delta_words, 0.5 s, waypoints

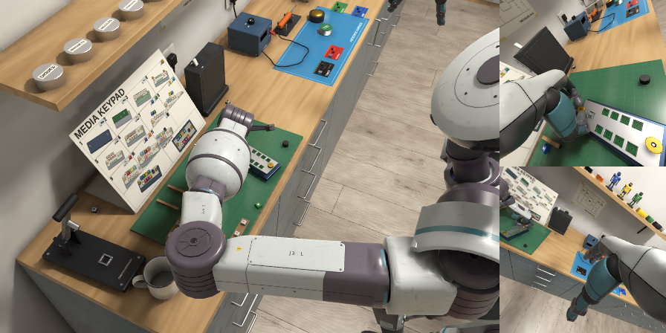R 486 692 1161, 0 100 0, -86 0 51, 119, tips 21 -14 152, 30 130 154, 6 130 155. L -33 1055 968, 0 100 0, 19 0 -98, 3, tips 24 -41 134, 27 -75 136, 8 -54 93. Camera 1097, 1 77 64, 100 -1 0

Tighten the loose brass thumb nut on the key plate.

R right 0 tipaway 0t500500500 L right 0 cw 14 close 3t501496497i500505498m501500496
